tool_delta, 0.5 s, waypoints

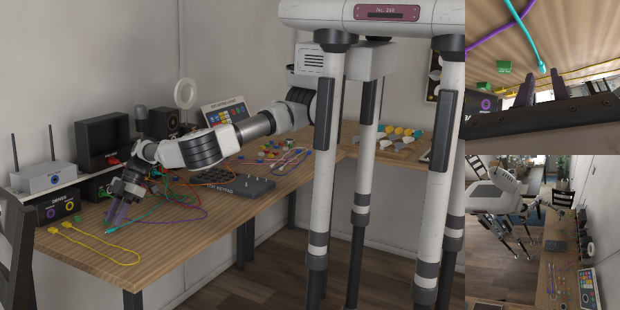R -347 631 1346, -38 82 -42, 74 0 -67, 29. Base. Camera 665, 0 30 95, 100 -1 0

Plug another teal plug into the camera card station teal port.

R512500518 B500500500
